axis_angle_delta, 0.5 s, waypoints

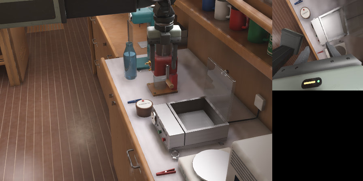R 539 -521 1215, 0 0 -100, 57 -82 0, 63. Camera -412 -986 1750, 73 45 -52, 51 -86 -3

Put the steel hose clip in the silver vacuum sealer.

position: -7.8 -9.6 0.0; rotation: -0.03 0.00 1.00 10.6
